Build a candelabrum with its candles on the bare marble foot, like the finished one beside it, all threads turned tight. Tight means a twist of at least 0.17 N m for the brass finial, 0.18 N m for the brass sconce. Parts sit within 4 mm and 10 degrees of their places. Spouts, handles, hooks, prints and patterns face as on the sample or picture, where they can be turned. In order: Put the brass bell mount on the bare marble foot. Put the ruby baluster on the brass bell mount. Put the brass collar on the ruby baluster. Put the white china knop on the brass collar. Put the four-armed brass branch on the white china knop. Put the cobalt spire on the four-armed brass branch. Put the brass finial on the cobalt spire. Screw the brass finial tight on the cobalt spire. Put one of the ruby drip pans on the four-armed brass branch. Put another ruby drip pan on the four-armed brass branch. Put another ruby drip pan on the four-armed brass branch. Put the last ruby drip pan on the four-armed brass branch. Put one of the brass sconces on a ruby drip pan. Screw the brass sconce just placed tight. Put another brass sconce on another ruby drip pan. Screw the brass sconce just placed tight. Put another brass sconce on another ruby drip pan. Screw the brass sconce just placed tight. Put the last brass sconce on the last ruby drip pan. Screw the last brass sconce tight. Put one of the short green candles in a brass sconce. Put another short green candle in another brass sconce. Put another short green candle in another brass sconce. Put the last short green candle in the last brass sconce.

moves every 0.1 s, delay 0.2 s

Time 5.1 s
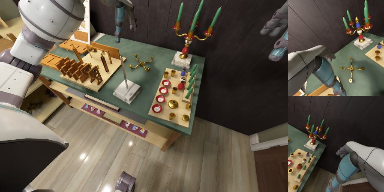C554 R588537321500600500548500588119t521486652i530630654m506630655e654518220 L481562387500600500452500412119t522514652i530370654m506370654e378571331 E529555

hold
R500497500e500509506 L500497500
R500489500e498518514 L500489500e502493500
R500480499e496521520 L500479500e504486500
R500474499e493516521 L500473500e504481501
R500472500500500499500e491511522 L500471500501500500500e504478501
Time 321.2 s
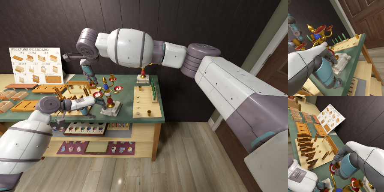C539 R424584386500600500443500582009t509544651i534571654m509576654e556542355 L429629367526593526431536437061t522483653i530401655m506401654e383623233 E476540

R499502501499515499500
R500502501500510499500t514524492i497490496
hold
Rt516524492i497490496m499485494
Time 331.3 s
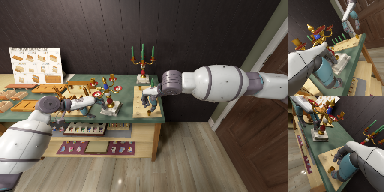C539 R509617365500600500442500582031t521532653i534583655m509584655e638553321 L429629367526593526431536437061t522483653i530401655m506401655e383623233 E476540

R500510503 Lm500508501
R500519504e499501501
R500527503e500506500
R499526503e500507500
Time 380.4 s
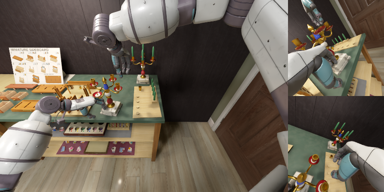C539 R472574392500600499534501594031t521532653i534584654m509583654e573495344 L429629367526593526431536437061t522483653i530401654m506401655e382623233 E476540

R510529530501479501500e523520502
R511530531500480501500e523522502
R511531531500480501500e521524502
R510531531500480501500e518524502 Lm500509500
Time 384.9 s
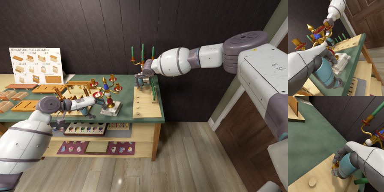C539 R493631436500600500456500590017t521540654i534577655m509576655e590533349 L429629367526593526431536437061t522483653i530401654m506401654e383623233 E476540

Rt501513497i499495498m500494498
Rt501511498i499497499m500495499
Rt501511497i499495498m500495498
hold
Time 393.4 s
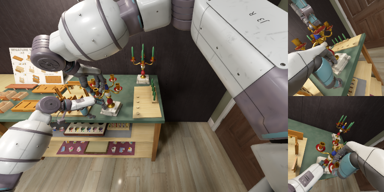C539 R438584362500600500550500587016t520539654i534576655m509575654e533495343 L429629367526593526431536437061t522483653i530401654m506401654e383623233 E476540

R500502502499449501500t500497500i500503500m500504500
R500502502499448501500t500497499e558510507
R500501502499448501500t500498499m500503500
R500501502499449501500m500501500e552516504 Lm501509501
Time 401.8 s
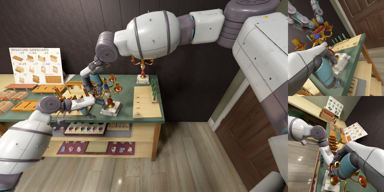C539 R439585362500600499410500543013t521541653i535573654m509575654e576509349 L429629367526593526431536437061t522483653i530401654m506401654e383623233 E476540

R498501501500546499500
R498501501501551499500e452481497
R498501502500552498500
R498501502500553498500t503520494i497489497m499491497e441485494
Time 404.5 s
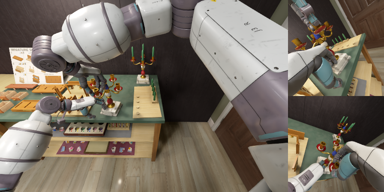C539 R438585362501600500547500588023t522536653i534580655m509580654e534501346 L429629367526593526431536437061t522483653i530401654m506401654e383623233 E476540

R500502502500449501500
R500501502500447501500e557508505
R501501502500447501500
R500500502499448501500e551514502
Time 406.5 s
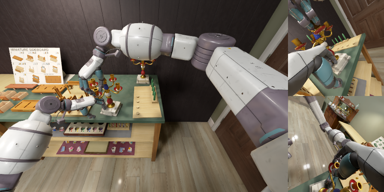C539 R439584362499600500427500432018t521539654i534578654m509577654e564533354 L429629367526593526431536437061t522483653i530401654m506401654e383623233 E476540

R499502502500519499500t500504499i500501500m500499500e517489498
R500502502500530499500t501518495i499496498m499493497
R500501502500538500500t503527492i498491497m499488496
R499502501499541501500t504528491i498488496m499487495e530474493 Lm501507501e501500503
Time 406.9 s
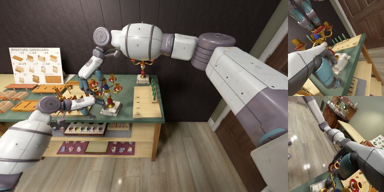C539 R438585362501600500419501442017t521539653i534576654m509576654e564533354 L429630367526593526431536437061t522483653i530401654m506401654e383623233 E476540

R498501500500539501500t504528489i498487495m499487494
R498501500500536501500t504527490
R498501501500535500500t504524491i498488496m500489495e509466492
R498501501500534500500t504523492i498489497
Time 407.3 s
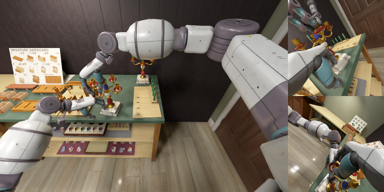C539 R438585362501600500400501492012t521542653i534575654m508575654e574523352 L428630367526593526431536437061t522483653i530401654m506401654e382623233 E476540

R498501501500534500500t504522493i498490497m500490496
R498501501500534500500t503520493m500491496e494481496 Lm500507501
R498501501500536500500t503519494i498491497
R498501501500538500500t503518494m500492496
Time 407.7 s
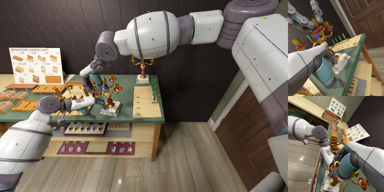C539 R438585362500600499408501539013t521542653i534575654m508575654e576511349 L429629367526593526431536437061t522483653i530401654m506401654e383623233 E476540

R498501501501541499500
R498502501501546499500t503517494i498492497e461481498
R497502502500551499500m500492497
R497501502500553499500e444484496
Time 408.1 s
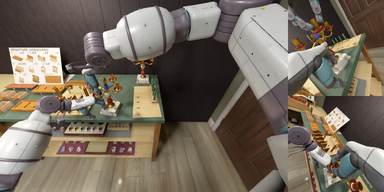C539 R438584361500600499441501581013t521542653i534576654m509575654e570505348 L429629367526593526431536437061t522483653i530401654m506401654e382623233 E476540

R498502502500553498500t503520493i498490496m500491496
R498501502501552497500t503522493i498489497m499490496e440492493
R498501502500547497500t503523492i498489496
R498501502500539498500m499490496
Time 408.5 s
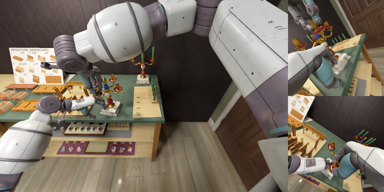C539 R438585361498600499509502600013t522542653i534576654m509575654e550500347 L429629367525593526431536437061t522483653i530401654m506401654e383623233 E476540

R499501503500527498500i498488496e472502496
Ri498489496
R500501502
hold
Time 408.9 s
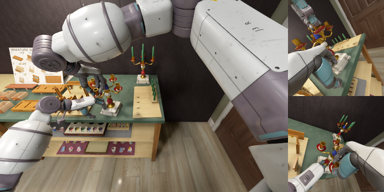C539 R438585361499600499554501584013t521542653i534575654m508574654e535501345 L429629367526593526431536437061t522483653i530401654m506401654e383623233 E476540

Rt503519494i498490497m500492497
Rt502515496i499493498m500494498
R499501503500501500500t502512497i499494498m500495498
Rt500504499i500498499m500498499 Lm500508501
R499502504500498500500t500500499i499500500m500500499
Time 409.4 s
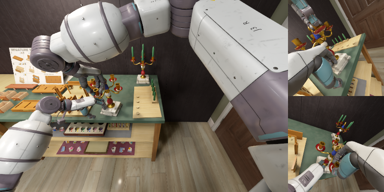C539 R438585361500600500554500584013t522541653i534576654m508575654e533500345 L429630367526593526431536437061t522483653i530401654m506401654e383623233 E476540

R499502503500489500500i500501500m500501500
R499502503500477500500t500500499i500501500m500501500
R499502503500464500500i500501500m500501500e535496504
R500502503499454501500t500499500i500502500m500502500
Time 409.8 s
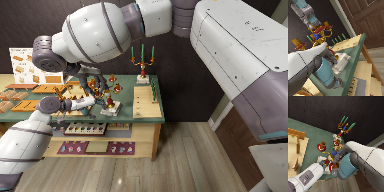C539 R438585362500600500547500588017t521539653i534577654m508576654e534500346 L429630367526593526431536437061t522483653i530401654m506401654e383623233 E476540

R501501502499449501500m500502500e555502505
R501501502500448501500i500500499
R500501502500448501500i500499500e556513504
R500502502499448501500e552517503
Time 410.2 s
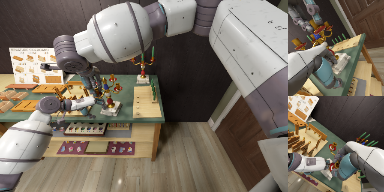C539 R438585362501600500485501599020t522537653i534578654m508578654e550500347 L429629367526593526431536437061t522483653i530401654m506401654e383623233 E476540

R500501503499452502500e542508499
R500501503499458502500
R500501503499462502500e523511500
R500503503499464501500
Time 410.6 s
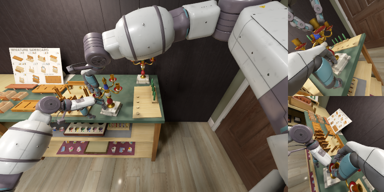C539 R438585361501600500426501567020t522537653i534577654m508578654e569504348 L429629367526593526431536437061t522483653i530401654m506401654e382623233 E476540

R499502504499466501500
R499502503499466501500e505535508
R499502503498466500500t500499500
R499503503498465500500
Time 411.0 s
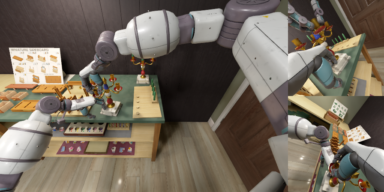C539 R438584362501600501403500524020t522537653i534577654m508578654e576510349 L429629367526593526431536437061t522483653i530401654m506401654e383623233 E476540

R499503503499464500500
R499503503499461500500e481531507
R499502502499459500500i500501500m501500500
R498502502498462499500t500504500m501496500
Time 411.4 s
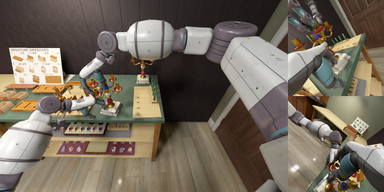C539 R438585362500600501402500481021t522537653i534577654m508578654e574525352 L429630367525593526431536437061t522483653i530401654m506401654e383623233 E476540

R498502502499467499500i500501500e467515504
R498502502499479499500m500495500
Rm500499500
R500502501499507499500t501515495i499493498m499494497
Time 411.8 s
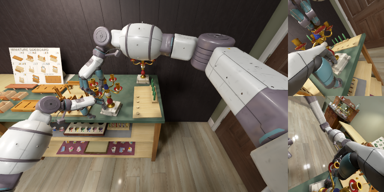C539 R438584362499600500427500431018t522539653i534579654m509576654e563533354 L429629367526593526431536437061t522483653i530401654m506401654e383623233 E476540

R500502501499520499500t503528490i498487496m499488494e519491498
R500502501500532500500t504533486i498485495m499485492
R499501501500539500500e533475494
R499501501500541500500t504532487i497486495m499485493
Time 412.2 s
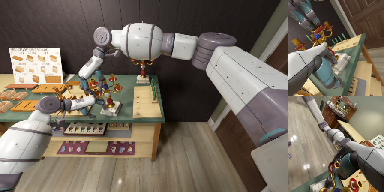C539 R438585362501600499418500442013t521542652i534576653m509574654e564533354 L429629367526593526431536437061t522483653i530401654m506401654e383623233 E476540

R498501500500539501500t504531487
R498501500500536501500t504530488m499486494e514466492 Lm501507501
R498501501500535501500t504529489i498487496
R498501501500534500500t504527489m499487494
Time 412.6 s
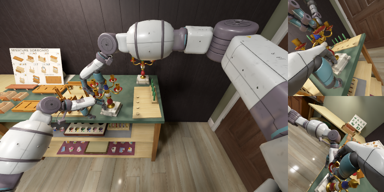C539 R438586362501600500400501493012t521542652i533576653m509574653e574523352 L429630367526593526431536437061t522483653i530401654m506401654e383623233 E476540

R498501501500534500500t503527490i498488497e497477495 Lm501507501
R498501501500534500500t503525491m499488495 Lm500507501
R498501501500536500500t503524491i498489496
R498501501500538500500m499489495
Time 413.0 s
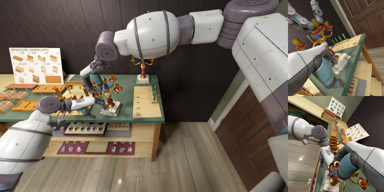C539 R438585362500600499408501540013t521542652i533576654m509574654e576510349 L429629367526593526431536437061t522483653i530401654m506401655e383623233 E476540

R498502501500542499500t503523492i499490497e471482498
R498502502500547499500t503522492m500490496
R497501502501551499500e450482497
R497502502501553499500
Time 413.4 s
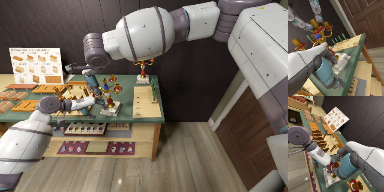C539 R438585362500600499442501582013t521542652i534576654m508574654e569505348 L429629367525593526431536437061t522483653i530401654m506401654e382623233 E476540

R498502503500553498500e441488494
R498502503499553498500
R498502503500547498500i498491497e447498493
R498502503500538498500t503522493
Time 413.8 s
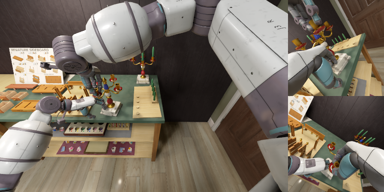C539 R438585362499600499511501599013t521541652i534575654m509574654e550500347 L429629367525593526431536437061t522483653i530401654m506401655e383623234 E476540

R499502503500524498500
R500502503500512498500i498492497
Lm501507500
hold
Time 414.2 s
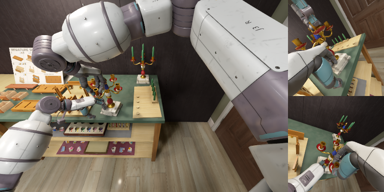C539 R438585362499600500554500584013t521541653i534575654m509574654e534500345 L429629367526593526431536437061t522483653i530401654m506401655e383623233 E476540

R499502503t504521492m499491496
Rt503515495i499495498m499494497 Lm500508501
R499502503499500500500t501504499i500498499m500498499
R499502502499497500500t500499500i500501500m501500500
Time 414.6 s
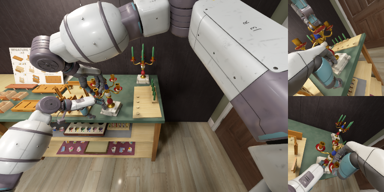C539 R438585362500600500555500584013t521541653i534576654m509574654e533500345 L429629367526593526431536437061t522483653i530401654m506400654e383623233 E476540

R500502502499488500500m501501500
R500502502500476500500t500499500i500501500m500501500e522495502
R500502502500463501500i500501500m500501500
R500502502500453501500t499498500i500502500m500503500e548498505 Lm500508501
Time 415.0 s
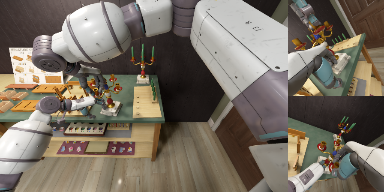C539 R438585361501600499546500589017t521539653i534577654m510575654e534500345 L429629367526593526431536437061t522483653i530401654m506401654e383623233 E476540

R500502502499449501500i500502500
R500501502500448501500m500502500e556509505
R500502502499448501500i500499500
R500501503499449501500e552514502
